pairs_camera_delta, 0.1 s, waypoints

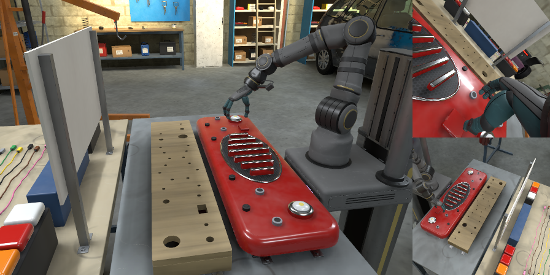R 119 -85 1165, 0 91 41, -99 6 -15, 58, tips 13 5 105, 18 75 106, 3 75 105. Base. Camera 1374, 0 -91 -41

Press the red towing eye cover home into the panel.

position x=+38 y=-90 z=-34 rotation rx=+0.0 ry=-0.1 rz=-0.4 grip=+13 thumb thumb_x=+0 thumb_y=-6 thumb_z=+0 index index_x=+0 index_y=+6 index_z=+0 middle middle_x=+0 middle_y=+6 middle_z=+0 | base forward=+1 left=+0 turn_left=+0.0
